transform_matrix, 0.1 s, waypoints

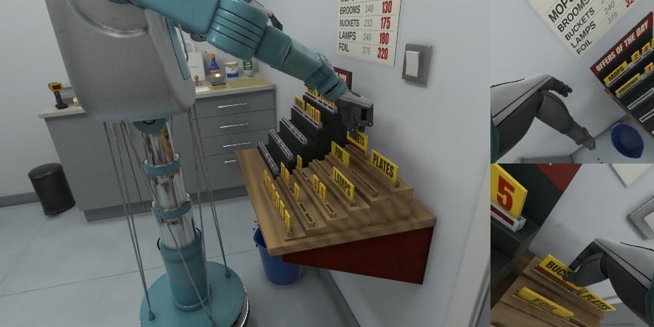R 576 -248 160, 9 -1 -100, 99 -10 9, 0, tips 15 40 125, 16 54 126, 6 44 70. L 433 221 398, 0 0 -100, -100 0 0, 96, tips 15 12 123, 21 -106 124, 4 -106 125. Base. Camera 164 -1015 479, 11 90 -42, 98 -16 -9
right matrix: 0.101 0.991 0.088 0.576 0.995 -0.101 -0.008 -0.248 0.001 0.089 -0.996 0.160; gripper: 0.000; thumb: 0.015 0.040 0.125; index: 0.016 0.054 0.126; middle: 0.006 0.044 0.070
left matrix: 0.000 -1.000 -0.001 0.433 -1.000 0.000 0.000 0.221 0.000 0.001 -1.000 0.398; gripper: 0.096; thumb: 0.015 0.012 0.123; index: 0.021 -0.106 0.124; middle: 0.004 -0.106 0.125
base: 0.000 0.000 0.000

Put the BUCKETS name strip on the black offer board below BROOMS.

right matrix: 0.101 0.991 0.087 0.566 0.995 -0.101 -0.006 -0.246 0.003 0.087 -0.996 0.180; thumb: 0.016 0.046 0.122; index: 0.017 0.048 0.124; middle: 0.006 0.044 0.069
left matrix: 0.000 -1.000 0.000 0.432 -1.000 0.000 0.000 0.220 0.000 0.000 -1.000 0.398
base: 0.000 0.001 -0.001
